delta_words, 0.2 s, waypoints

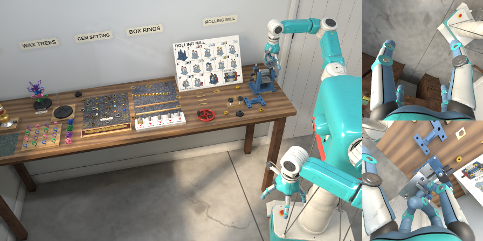R 464 1028 1619, 0 100 -1, -28 1 96, 70, tips 0 -101 104, 12 0 123, 0 -17 79, -2 0 118. L 324 1025 692, -1 100 0, 13 0 99, 126, tips 0 73 123, 73 0 123, 0 -73 123, -73 0 123. Base. Camera 1252, -3 67 74, 100 5 0

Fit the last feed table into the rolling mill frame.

R left 16 down 10 away 47 close 1t500501501i484500492m500500500r516500487 L left 1 tipright 1 B500500500
